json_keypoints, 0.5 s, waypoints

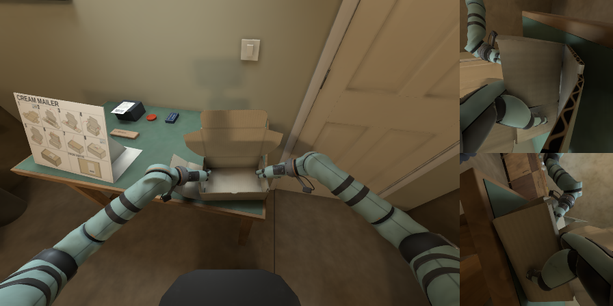R 493 -133 30, 41 24 -88, -12 97 21, 4, tips 11 33 102, 15 49 104, 4 50 104. L 504 107 34, 71 -4 -70, 5 100 0, 0, tips 13 -35 105, 18 -45 105, 2 -46 106. Base. Head 0 40. Camera 149 0 553, 67 0 -75, 0 -100 0
{"right": {"points": [443.4, -162.4, 135.8, 493.9, -145.0, 27.7, 491.1, -121.6, 32.9], "thumb": [10.5, 32.5, 102.3], "index": [15.2, 48.8, 103.9], "middle": [3.9, 49.8, 103.6]}, "left": {"points": [417.9, 111.4, 118.3, 504.1, 116.6, 34.4, 503.1, 96.7, 34.5], "thumb": [12.7, -35.5, 104.9], "index": [18.4, -45.4, 105.1], "middle": [2.5, -45.6, 105.8]}, "base": [0.0, 0.0, 0.000], "head": [-0.001, 0.700]}

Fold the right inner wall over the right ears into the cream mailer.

{"right": {"points": [443.2, -165.6, 139.6, 494.1, -145.4, 32.3, 491.6, -125.7, 36.7], "thumb": [15.6, 55.5, 91.0], "index": [16.5, 33.2, 97.1], "middle": [3.8, 44.3, 101.2]}, "left": {"points": [419.3, 111.8, 113.4, 505.2, 117.6, 29.3, 504.3, 97.6, 29.3], "thumb": [21.3, -56.4, 95.8], "index": [16.9, -33.4, 100.1], "middle": [3.9, -38.6, 102.7]}, "base": [0.1, 0.0, 0.000]}
